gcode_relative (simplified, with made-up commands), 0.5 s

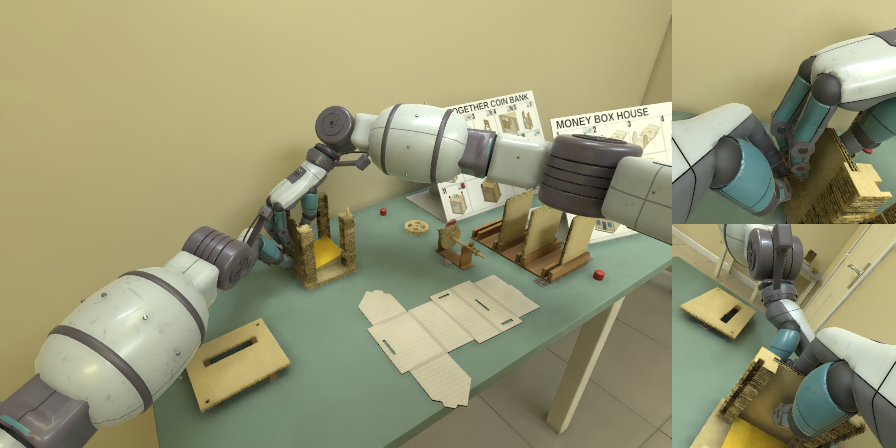R 881 119 85, -1 10 -99, -12 99 10, 0, tips 21 48 153, 29 67 154, 7 68 153. L 877 142 41, 16 -69 -71, -96 -26 4, 0, tips 20 -52 152, 25 -70 154, 9 -56 79. Base. Camera 209 264 517, 81 -30 -51, -37 -93 -6

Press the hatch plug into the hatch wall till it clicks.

T1 G91 G1 X-0.3 Y1.9 Z-6.2
T2 G91 G1 X0.9 Y-5.3 Z-0.8
T2 M100 (thumb) -1.3 -0.8 -0.1
T2 M100 (index) 0.3 1.0 -0.4
M100 (base) 0.0 0.1 0.1
